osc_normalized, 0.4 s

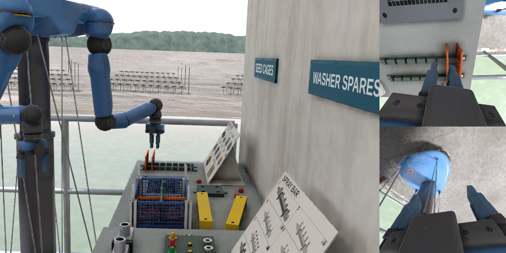R 165 -216 995, 0 0 -100, 0 -100 0, 94. L 156 550 966, 0 -1 -100, -93 -37 0, 22. Base. Camera 1493 -1158 1459, -54 83 -17, 83 55 4

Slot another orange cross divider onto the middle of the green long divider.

[0.000, 0.000, 0.000, 0.000, 0.000, 0.000, -1.00, -0.357, 0.414, -0.018, 0.002, -0.011, 0.267, 0.52, 0.000, 0.000, 0.000]
